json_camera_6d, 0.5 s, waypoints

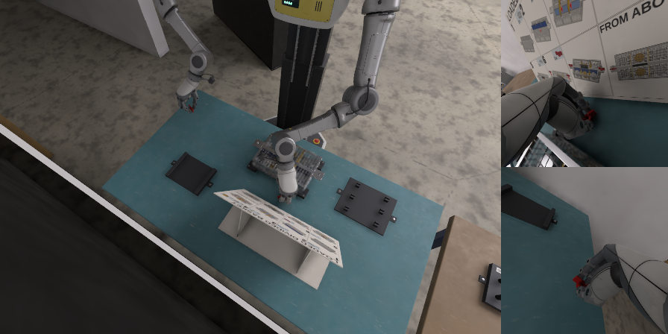R -284 -282 1243, 3 49 87, -82 52 -26, 8, tips 16 37 133, 27 62 136, 6 60 135, -11 44 65. L 132 118 1060, 3 49 87, -20 -85 49, 8, tips 16 -36 134, 26 -61 136, 6 -59 134, -11 -43 66. Base. Camera 1843, -3 -49 -87
{"right": {"position": [-0.284, -0.282, 1.243], "rotation": [0.579, 0.701, -0.416, -0.815, 0.516, -0.263], "gripper": 0.008, "thumb": [0.016, 0.037, 0.133], "index": [0.027, 0.062, 0.136], "middle": [0.006, 0.060, 0.135], "ring": [-0.011, 0.044, 0.065]}, "left": {"position": [0.132, 0.118, 1.060], "rotation": [-0.979, 0.191, -0.070, -0.201, -0.850, 0.487], "gripper": 0.008, "thumb": [0.016, -0.036, 0.134], "index": [0.026, -0.061, 0.136], "middle": [0.006, -0.059, 0.134], "ring": [-0.011, -0.043, 0.066]}, "base": [0.000, 0.000, 0.000]}

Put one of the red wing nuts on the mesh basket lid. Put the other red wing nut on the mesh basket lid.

{"right": {"position": [-0.266, -0.298, 1.106], "rotation": [0.889, 0.386, -0.246, -0.457, 0.781, -0.425], "gripper": 0.000, "thumb": [0.018, 0.056, 0.127], "index": [0.024, 0.050, 0.132], "middle": [0.006, 0.052, 0.131], "ring": [-0.011, 0.045, 0.061]}, "left": {"position": [0.133, 0.118, 1.061], "rotation": [-0.979, 0.192, -0.069, -0.201, -0.850, 0.486], "gripper": 0.000, "thumb": [0.018, -0.056, 0.127], "index": [0.023, -0.048, 0.131], "middle": [0.006, -0.052, 0.131], "ring": [-0.011, -0.045, 0.061]}, "base": [0.000, 0.000, 0.000]}
